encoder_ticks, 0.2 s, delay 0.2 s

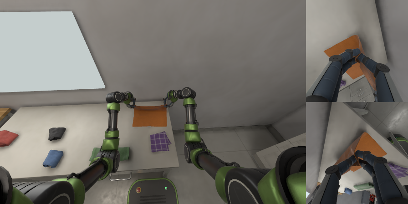R joints 4 23 92 46 -78 145, 660 -136 932, 7 36 -93, -74 -61 -29, 0, tips 0 -7 146, 12 5 147, -12 3 147. L joints -1 20 98 30 -71 152, 667 130 933, 18 -20 -96, 81 -52 26, 0, tips 0 8 146, 12 -1 147, -12 -2 147. Torso joints 597. Base. Head -3 49. Camera 113 -4 1600, 66 -3 -75, -5 -100 0
2095,2314,3092,2569,1163,3698,0,0,-7,146,12,5,147,-12,3,147,2035,2281,3163,2392,1237,3777,0,0,8,146,12,-1,147,-12,-2,147,597,0,0,2048,2016,2602

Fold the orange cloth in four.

2110,2213,3191,2618,1209,3648,0,0,9,139,12,-6,142,-12,-9,142,2049,2176,3258,2433,1305,3743,1,0,-7,139,12,10,141,-12,10,141,597,0,0,2048,2015,2603
